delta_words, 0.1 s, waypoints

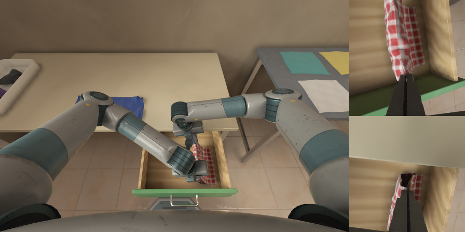R 107 712 338, 33 94 -1, 94 -33 -1, 2. L 105 711 168, 32 95 5, 95 -32 -2, 2. Base. Head 0 55. Camera 1502, 0 82 57, 100 0 0

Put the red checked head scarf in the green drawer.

R left 14 down 12 away 1 tipaway 0 close 1 L left 13 down 13 away 1 close 2 B500501500 E501500
